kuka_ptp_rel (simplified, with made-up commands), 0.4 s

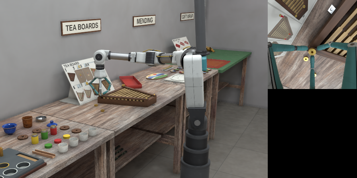R joints 81 46 -69 57 -104 94 20, 677 -373 38, 0 1 -100, -98 20 1, 33, tips 0 -23 168, 20 12 168, -19 11 167. Torso joints 287. Base. Camera -27 1683 687, 21 -94 -26, -97 -22 1

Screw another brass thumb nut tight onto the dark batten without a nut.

PTP_REL {A1 -0.11, A2 -0.04, A3 0.13, A4 -0.17, A5 -0.02, A6 0.00, A7 1.93}
GRIP(19.6)
SET_thumb({thumb_x 0.0, thumb_y 8.1, thumb_z -0.2})
SET_index({index_x -6.7, index_y -3.9, index_z -0.2})
SET_middle({middle_x 6.2, middle_y -3.1, middle_z -0.2})
